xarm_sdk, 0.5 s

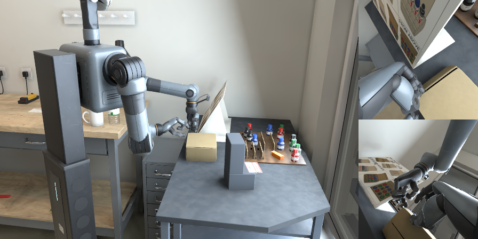R 519 -49 98, 72 -44 -54, 55 -10 83, 18, tips 17 23 124, 26 70 125, 6 44 75, -13 40 67. L 585 -52 77, -50 -46 -74, -55 -49 68, 0, tips 23 -44 81, 23 -40 120, 6 -44 75, -13 -40 67. Base. Camera -596 -1229 723, 64 70 -33, 74 -67 0
right.set_servo_cartesian([518.8, -49.2, 98.3, 123.1, 9.7, 65.0])
right.set_gripper_position(157)
right.move_thumb(17.1, 22.6, 123.6)
right.move_index(25.6, 69.9, 124.8)
right.move_middle(5.6, 43.8, 74.9)
right.move_ring(-13.1, 40.0, 66.7)
left.set_servo_cartesian([585.2, -52.0, 77.5, 137.4, -0.4, -47.8])
left.set_gripper_position(0)
left.move_thumb(23.4, -43.7, 80.8)
left.move_index(22.9, -39.9, 120.4)
left.move_middle(5.6, -43.7, 75.1)
left.move_ring(-13.1, -40.1, 66.9)
base.move(0.0, 0.0, 0.0)

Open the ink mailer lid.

right.set_servo_cartesian([496.8, -24.2, 97.7, 123.2, 9.7, 65.0])
right.move_thumb(17.1, 22.8, 123.6)
right.move_index(25.9, 69.8, 125.2)
right.move_middle(5.6, 43.6, 75.0)
right.move_ring(-13.0, 40.0, 66.9)
left.set_servo_cartesian([584.4, -51.4, 73.8, 137.5, -0.1, -47.8])
left.move_thumb(23.4, -44.1, 80.8)
left.move_index(23.9, -48.5, 124.2)
left.move_middle(5.6, -43.8, 75.4)
left.move_ring(-13.1, -40.0, 66.8)
base.move(-0.1, 0.0, 0.0)
